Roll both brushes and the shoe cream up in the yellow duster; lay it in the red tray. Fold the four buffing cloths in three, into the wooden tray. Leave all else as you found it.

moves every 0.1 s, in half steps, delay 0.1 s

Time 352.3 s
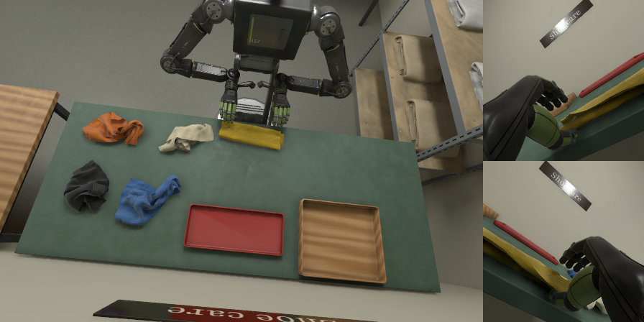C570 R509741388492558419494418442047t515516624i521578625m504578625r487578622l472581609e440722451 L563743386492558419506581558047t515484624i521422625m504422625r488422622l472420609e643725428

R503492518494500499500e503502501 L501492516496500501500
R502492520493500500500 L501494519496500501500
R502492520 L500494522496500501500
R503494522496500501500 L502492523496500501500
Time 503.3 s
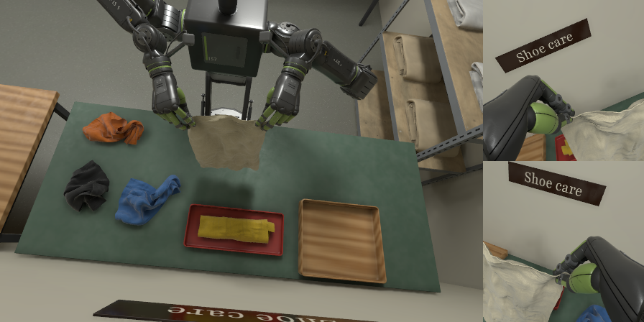C570 R478645330541584464492464407000t514543625i524549625m506552625r490543556l478542551e406599423 L528639325462586464509542590000t515459625i524454624m506450627r490457556l478458551e611651373

R504466499493510515500e512496492 L506496501
R503472501495508511500e509498492 L504496502
R502478499496506508500e507498493 L503496501498500501500
R500488500496504505500e504498495
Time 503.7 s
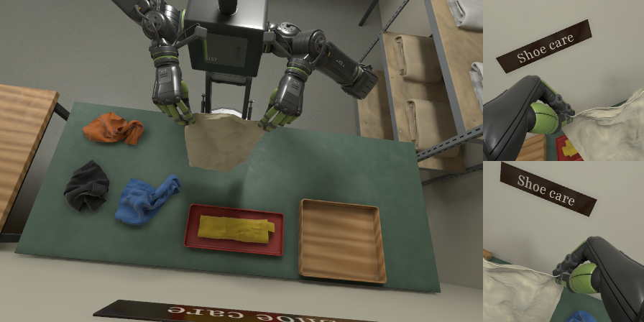C570 R479639329531585458490459409000t513543625i524549625m506552625r490543556l478542551e408598421 L529639324462585464510542590000t515459625i524454624m506450627r490457556l478458551e612652374

hold
hold
hold
hold
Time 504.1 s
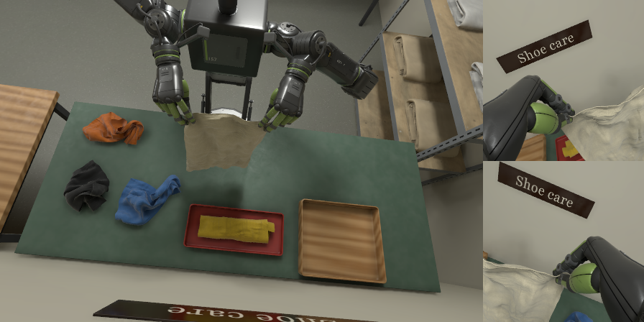C570 R479639329530585457490458410000t513543625i524549625m506552625r490543556l478542551e409598421 L529639324461585464510542590000t515459625i524454624m506450627r490457556l478458551e613652374

hold
L498496504
hold
hold
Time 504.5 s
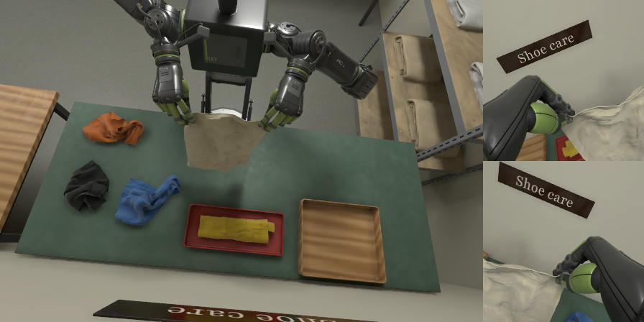C570 R479639329530585457490458410000t513543625i524549625m506552625r490543556l478542551e409598421 L529639324461585464510542590000t515459625i524454624m506450627r490457556l478458551e612652374

hold
hold
hold
hold
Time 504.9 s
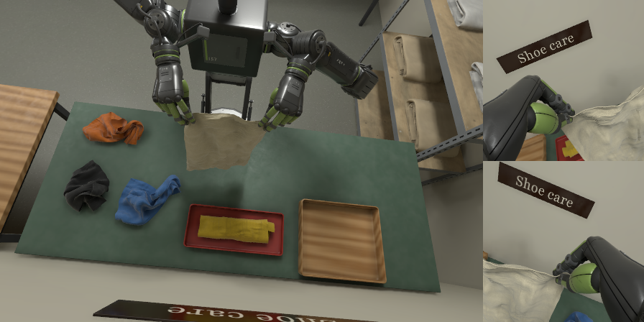C570 R479639329530585457490458410000t513543625i524549625m506552625r490543556l478542551e409598421 L529639324461585464510542590000t515459625i524454624m506450627r490457556l478458551e612652374

hold
hold
hold
hold
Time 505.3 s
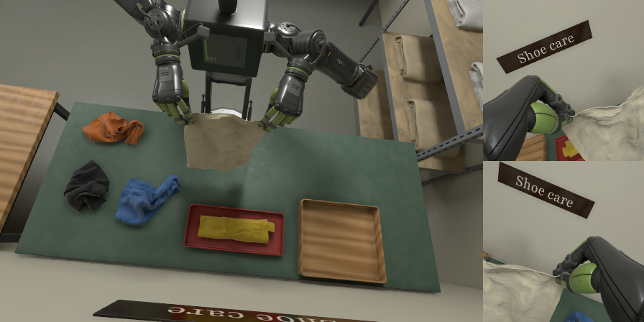C570 R479639329530585457490458410000t513543625i524549625m506552625r490543556l478542551e409598421 L529639324461585464510542590000t515459625i524454624m506450627r490457556l478458551e612652374

hold
hold
hold
hold
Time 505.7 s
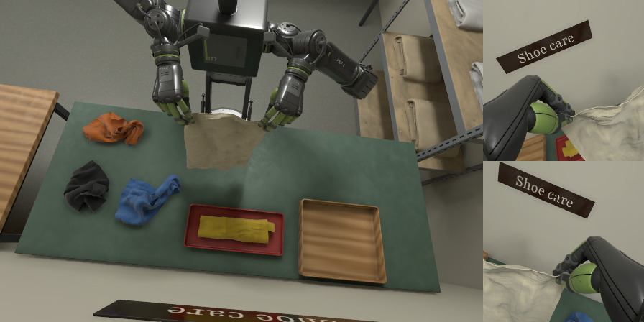C570 R479639329530585457490458410000t513543625i524549625m506552625r490543556l478542551e409598421 L529639324461585464510542590000t515459625i524454624m506450627r490457556l478458551e612652374

hold
hold
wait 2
B500504500
B501511500
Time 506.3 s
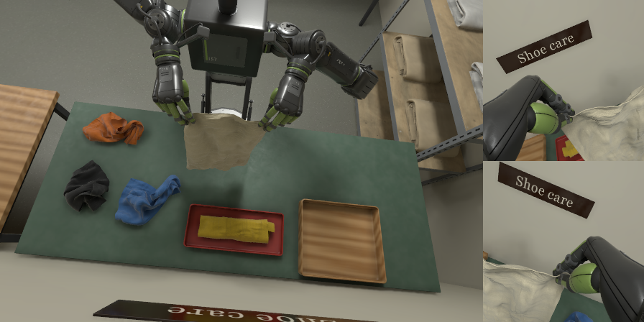C570 R479639329530585457490458410000t513543625i524549625m506552625r490543556l478542551e409598421 L529639324462585464510542590000t515459625i524454624m506450627r490457556l478458551e613652374

B501518500
B501523500
B501530500
B502536500
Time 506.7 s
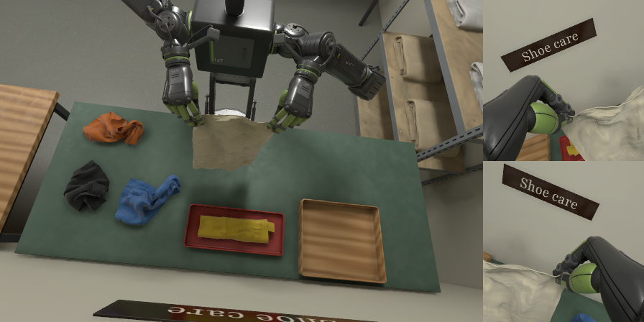C570 R489639328530585457490458410000t513543625i524549625m506552625r490543556l478542551e419598420 L539639323462585464510542590000t515459625i524454624m506450627r490457556l478458551e623652373

B502541500
B502545500
B502549500
B503553500
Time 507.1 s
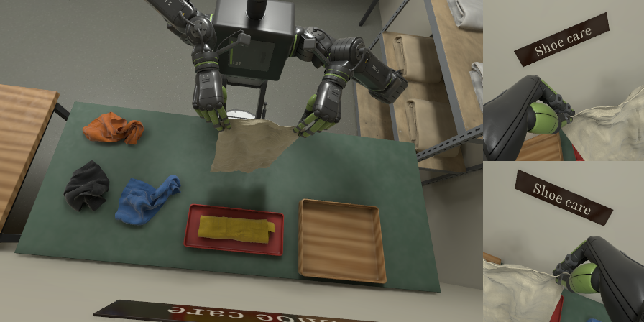C570 R508639325530585457490458410000t513543625i524549625m506552625r490543556l478542551e439598417 L558639320462585464510542590000t515459625i524454624m506450627r490457556l478458551e643652370

B503555500
B503558500
L499498503 B503560500
B503561500
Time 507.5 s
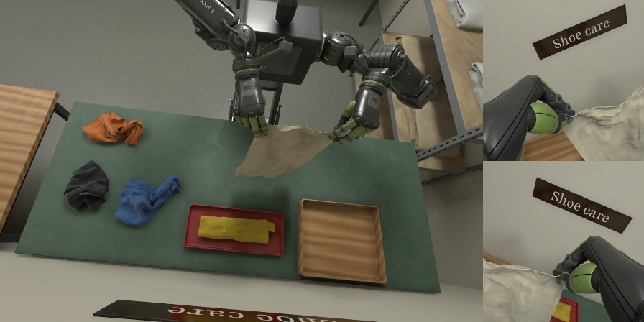C570 R534639320530585457490458410000t513543625i524549625m506552625r490543556l478542551e464598413 L584639316461585464510542590000t515459625i524454624m506450627r490457556l478458551e668651365

B503562500
B503561500
B502560500
B502559500
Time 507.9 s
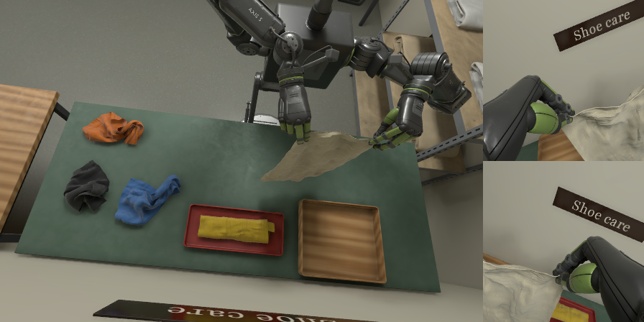C570 R561639316530585457490458410000t513543625i524549625m506552625r490543556l478542551e491598409 L611639311461585464510542590000t515459625i524454624m506450627r490457556l478458551e695651361

B503557500
B503553501
B503550501
B502546500
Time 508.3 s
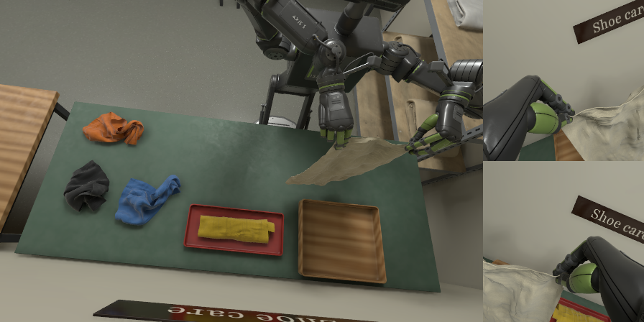C570 R586639313530585457490458410000t513543625i524549625m506552625r490543556l478542551e515598405 L636639308461585464509542590000t515459625i524454624m506450627r490457556l478458551e719651358

B502541499
B502536500
B501530500
B501524500
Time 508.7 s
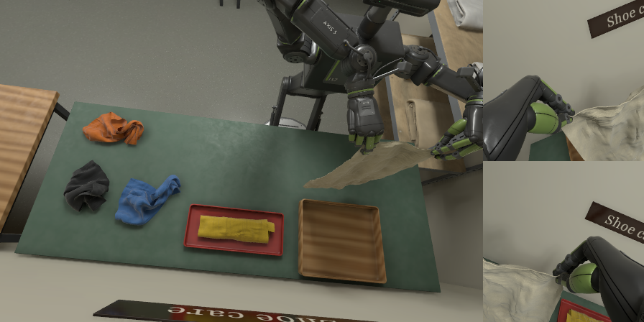C570 R602639310530585457490458410000t513543625i524549625m506552625r490543556l478542551e531598403 L652639305461585464509542590000t515459625i524454624m506450627r490457556l478458551e735651355

B501518500
B501511500
B500505500
hold
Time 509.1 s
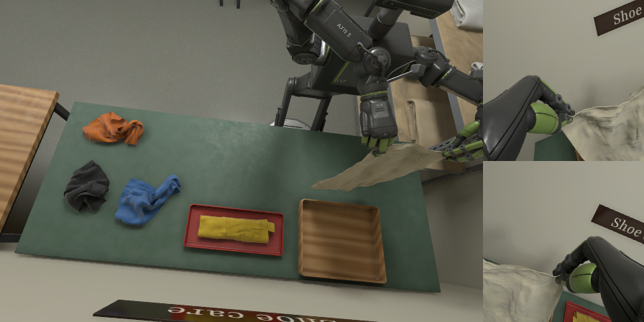C570 R607639309530585457490458410000t513543625i524549625m506552625r490543556l478542551e536598402 L657639304461585464509542590000t515459625i524454624m506450627r490457556l478458551e740651354

hold
hold
hold
hold
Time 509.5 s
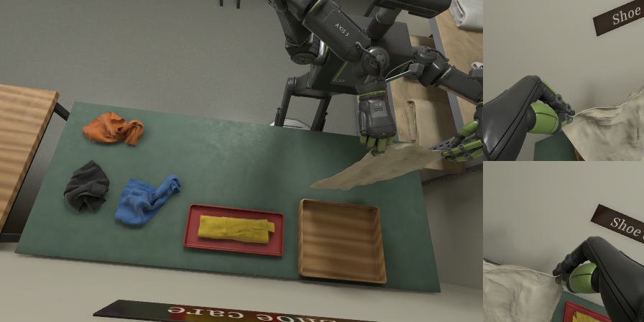C570 R606639310530585457490458410000t513543625i524549625m506552625r490543556l478542551e537598402 L656639305461585464510542590000t515459625i524454624m506450627r490457556l478458551e740651355

hold
hold
hold
hold
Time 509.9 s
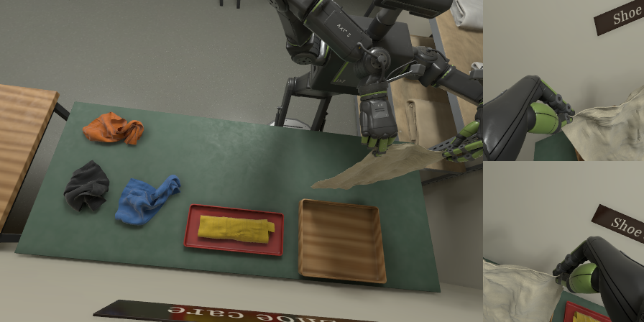C570 R607639309530585457490458410000t513543625i524549625m506552625r490543556l478542551e537598402 L657639305461585464509542590000t515459625i524454624m506450627r490457556l478458551e740652355

hold
hold
hold
hold
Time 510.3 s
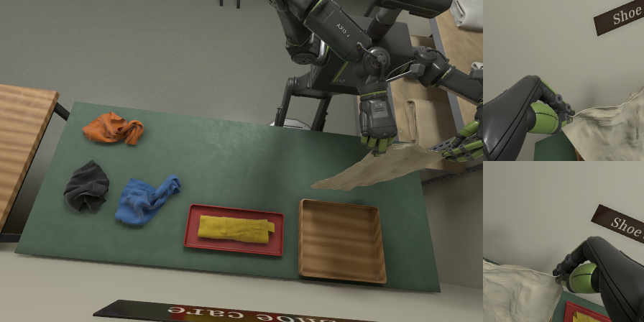C570 R607639309530585457490458410000t513543625i524549625m506552625r490543556l478542551e537598402 L657639305461585464509542590000t515459625i524454624m506450627r490457556l478458551e740651355

hold
hold
hold
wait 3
R497498492 L499498491
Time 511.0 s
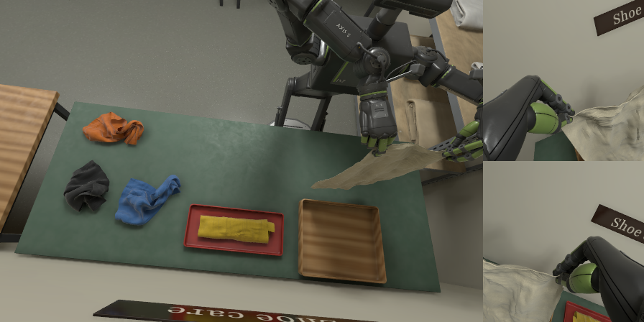C570 R607639309530585457490458410000t513543625i524549625m506552625r490543556l478542551e537598402 L657639305461585464509542590000t515459625i524454624m506450627r490457556l478458551e740651355

R494500480503500501500e493512473 L498496477503500501500
R491502465504500499500e489522459 L497496463504500499500
R489502456506500498500e489526452 L495496455506500498500
R487502453506500498500e490528451 L495496450506500498500
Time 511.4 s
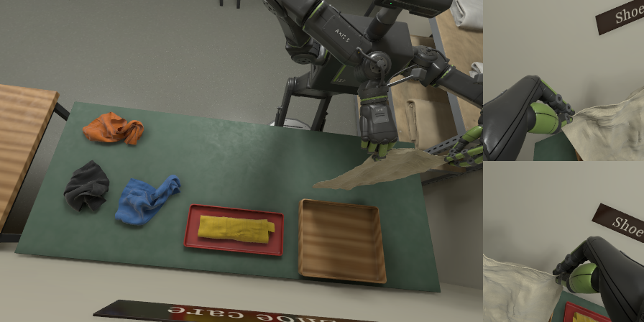C570 R606639304530586459490460409000t513543625i524549625m506552625r490543556l478542551e535602394 L657639298462586466510540591000t515459625i524454624m506450627r490457556l478458551e738651352

R488500455506500498500e493530451 L494494453504500499500
R491500455506500498500e499530452 L496494452504500499500
R493498454504500499500e506522457 L496494452504500499500
R491498452507502500500 L493496451507500500500
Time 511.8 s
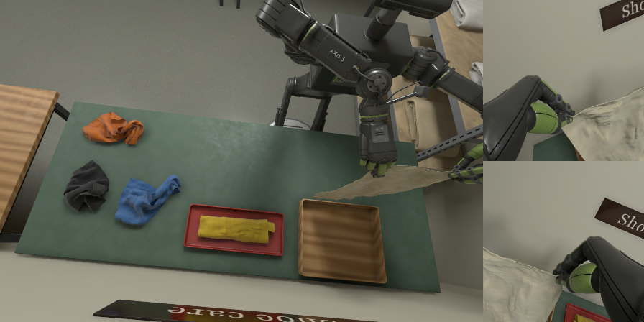C570 R604640292531588464490465407000t513543625i524549625m506552625r490543556l478542551e535607384 L656638287462588471510535593000t515459625i524454624m506450627r490457556l478458551e732651348

R492500450507502500500 L493496451507500500500
R495500450507500500500 L492498450507500500500
R493500451509500499500 L492498450507500500500
R494498456506500498500 L493498454506500498500
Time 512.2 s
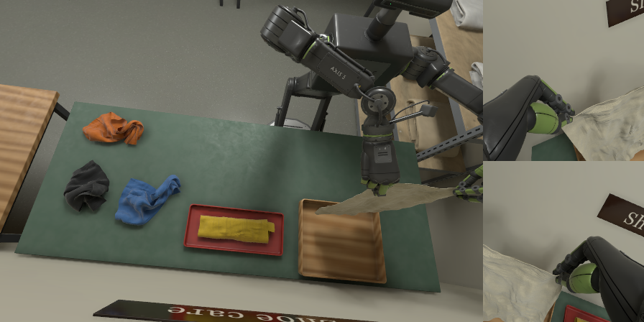C570 R602640281531590470489472405000t514543625i524549625m506552626r490543556l478542551e539611375 L655638275462590477511529595000t515458625i524454624m506450627r490457556l478458551e725649343

R493498459506500498500 L493498459506500498500
R493498466506500498500e526512470 L496498466506500498500
R496498473504500499500 L495498472504498499500
R497496482 L496498481503498501500
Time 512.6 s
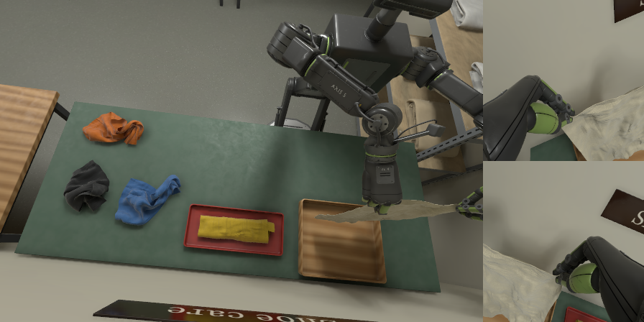C570 R601640271532591475489477403000t514543625i524549625m506552626r490543556l478542551e544614369 L654639266463591482511524597000t515458625i524454624m506450627r490457556l478458551e718647340

R499498488500500500500 L499496488
R498498494 L499496496500500500500
hold
R499498503500500500500
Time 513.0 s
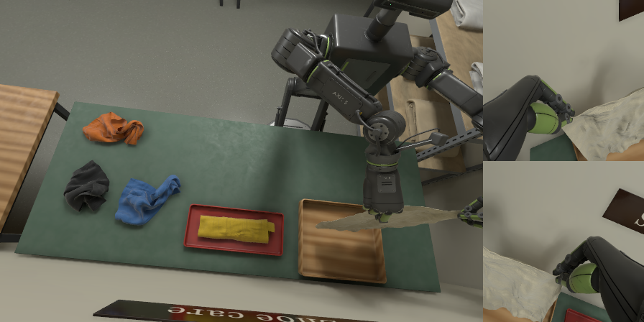C570 R601640269532591475489478403000t514543625i524549625m506552626r490543556l478542551e545615367 L653639263463591483511523597000t515458625i524453625m506450627r490457556l478458551e716646339

hold
hold
R498502504 L499504503
R498516504e502520496 L499516503e498514501
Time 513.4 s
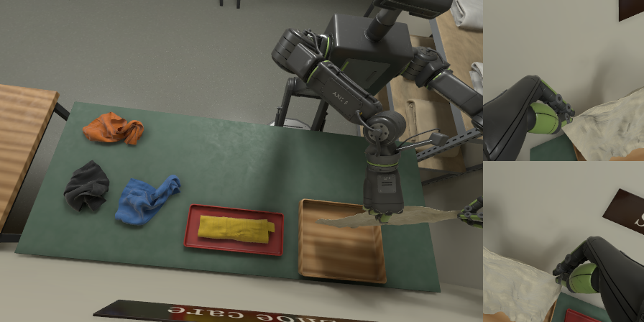C570 R601640269532592475489478403000t514543625i524549625m506552626r490543556l478542551e545615367 L653639263463591483511523597000t515458625i524453625m506450627r490457556l478458551e716647339

R499532503e504538495 L499530503e497530499
R499544503e504546495 L499544503e497544499
R499548503e499548496 L498550504e499548498
R499546503e499546496 L498546504e499546498
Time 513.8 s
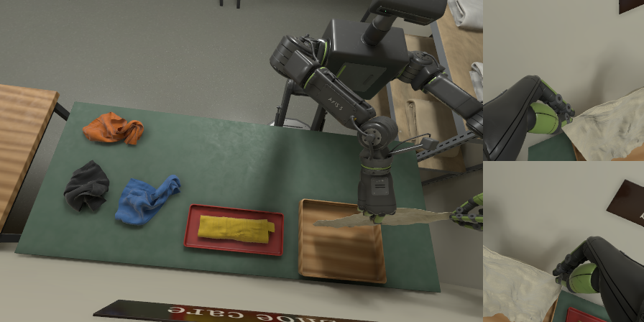C570 R601649269532592475489478403000t514543625i524549625m506552626r490543556l478542551e545624367 L653647263463591483511523597000t515458625i524453625m506450627r490457556l478458551e717655339

R499538503e502542496 L499538503e496540498
R498536504e502542496 L499534503e496538498
R498532504e503542498 L499532503e494536499
R499522503e508538497 L499520503e492528498
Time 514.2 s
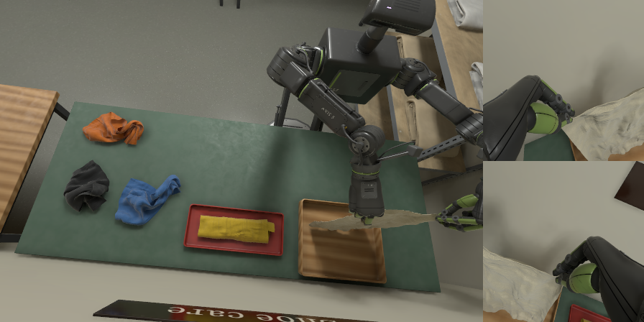C570 R601658269532592475489478403000t514543625i524549625m506552626r490543556l478542551e544633367 L653657263463591483511523597000t515458625i524453625m506450627r490457556l478458551e717664339

L498508504
L498498504
L499496503
hold
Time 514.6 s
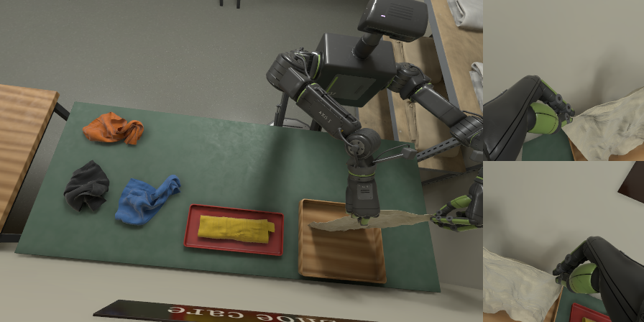C570 R601660269532592475489478403000t514543625i524549625m506552626r490543556l478542551e545635367 L653658263463591483511523597000t515458625i524453625m506450627r490457556l478458551e716666339

hold
hold
hold
hold
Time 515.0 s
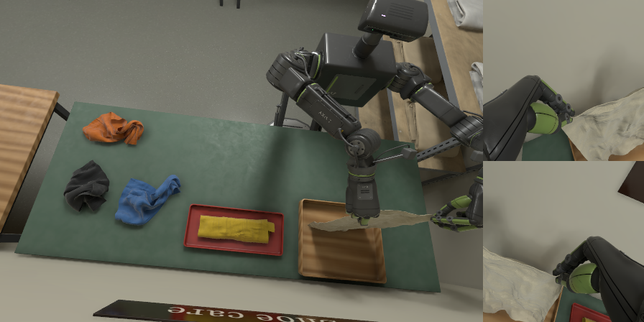C570 R601660269532592475489478403000t514543625i524549625m506552626r490543556l478542551e545635367 L653659263463591483511523597000t515458625i524453625m506450627r490457556l478458551e716666339

hold
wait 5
L498498501
R498502494 L498502494
R496506483 L497506482
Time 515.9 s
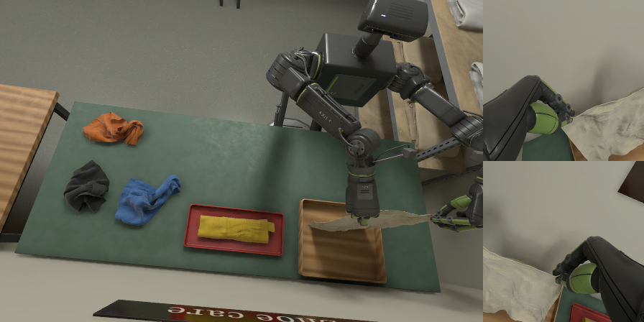C570 R601660268532592475489478403000t514543625i524549625m506552626r490543556l478542551e545635366 L653659263463591483511523597000t515458625i524453625m506450627r490457556l478458551e716666339

R495510472 L495510472497500499500
R496512466497500499500 L493510466
R495512465496500501500 L495510465
R493510466496500501500 L495510465496500501500
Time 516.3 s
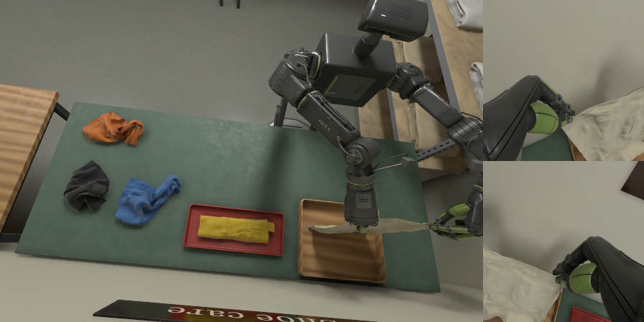C570 R600663261532591475489477403000t514543625i524549625m506552626r490543556l478542551e548639362 L653661255464591482511524597000t515458625i524453625m506450627r490457556l478458551e711666337

R494512467496500501500 L493510466494500502500
R496512466496500501500 L494510467
R495510465493502500500 L495510465496500501500
R495508465493502500500 L494508463493500500500
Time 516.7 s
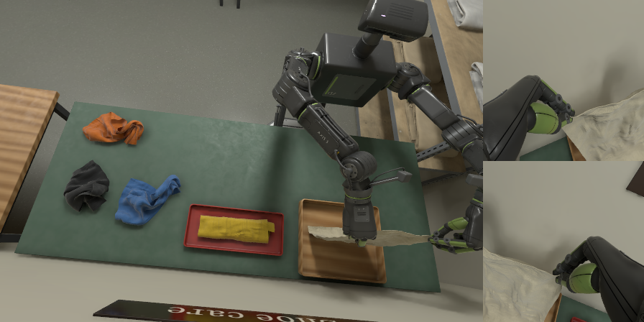C570 R599666253532591472489474404000t514543625i524549625m506552626r490543556l478542551e552644357 L652664247463591480511526596000t515458625i524453625m506450627r490457556l478458551e706667335

R495506465493500500500 L495506465491498501500
R496504466491500501500 L495504465491498501500
R496504469491500501500 L496502469491500501500
R496502473491500501500 L495500475491500501500
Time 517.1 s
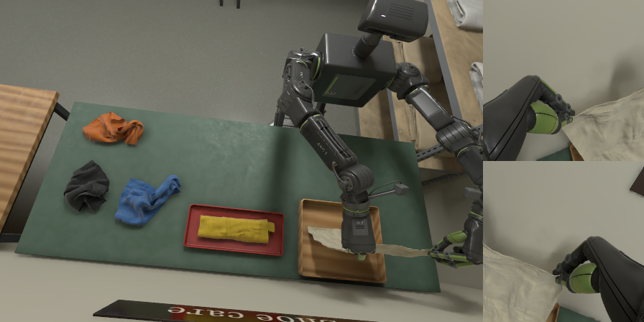C570 R598668244531589467489468406000t514543625i524549625m506552626r490543556l478542551e558650352 L651666238462589474510531594000t515458625i524453624m506450627r490457556l478458551e700667334

R496500481 L496500481493500500500
R498498490496500501500 L498500487494500499500
R498500497
hold
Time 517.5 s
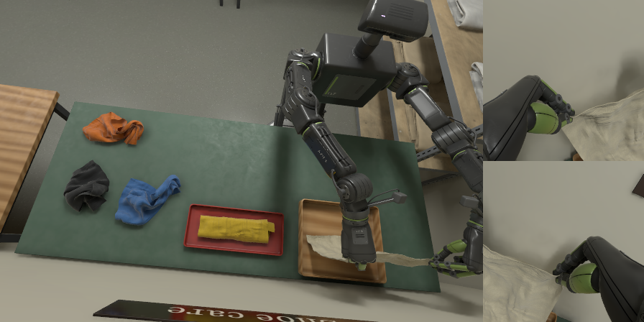C570 R597668239531588463490465407000t513543625i524549625m506552626r490543556l478542551e561652350 L650667233462588471511536593000t515459625i524454624m506450627r490457556l478458551e697667333

hold
hold
L499498503
hold
